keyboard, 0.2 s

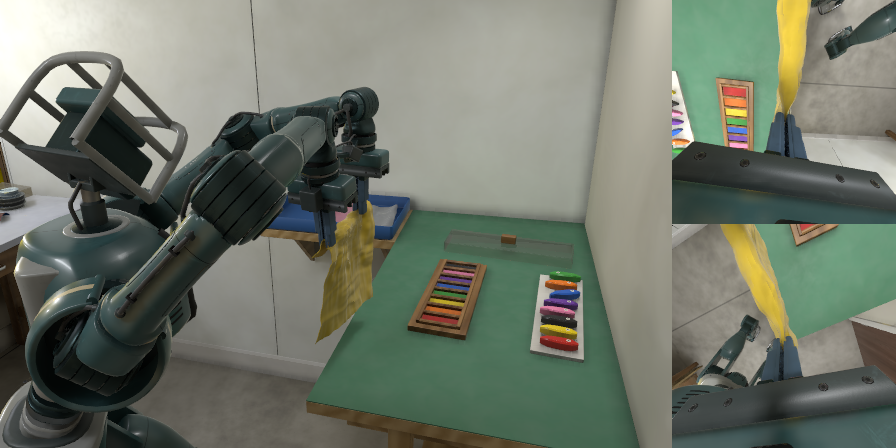R -26 379 907, 6 99 14, 87 2 -49, 2. L 38 382 1079, 0 100 -1, -89 0 46, 2. Base. Camera 658, -1 36 93, 100 3 0

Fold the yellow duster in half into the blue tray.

R> a14 w25 e1 x2 L> a12 w23 e1 z3
